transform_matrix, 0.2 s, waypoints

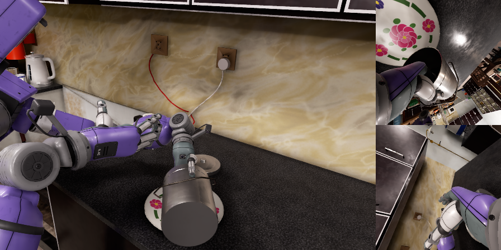R 468 -44 391, 8 99 13, 97 -5 -25, 96, tips 15 -12 123, 21 106 124, 4 106 125, -13 107 122. L 612 23 188, 2 -97 25, 0 25 97, 0, tips 16 -40 124, 21 -52 125, 4 -53 125, -12 -53 120. Camera 549 -580 599, 7 91 -40, 100 -6 5
right matrix: 0.236 0.968 0.082 0.468 -0.146 -0.049 0.988 -0.044 0.961 -0.245 0.130 0.391; gripper: 0.096; thumb: 0.015 -0.012 0.123; index: 0.021 0.106 0.124; middle: 0.004 0.106 0.125; ring: -0.013 0.107 0.122
left matrix: 1.000 0.000 0.020 0.612 0.019 0.249 -0.968 0.023 -0.005 0.968 0.249 0.188; gripper: 0.000; thumb: 0.016 -0.040 0.124; index: 0.021 -0.052 0.125; middle: 0.004 -0.053 0.125; ring: -0.012 -0.053 0.120

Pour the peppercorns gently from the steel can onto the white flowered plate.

left matrix: 1.000 0.001 0.020 0.613 0.018 0.333 -0.943 0.033 -0.008 0.943 0.333 0.185; thumb: 0.021 -0.069 0.109; index: 0.020 -0.032 0.116; middle: 0.004 -0.047 0.123; ring: -0.012 -0.051 0.119
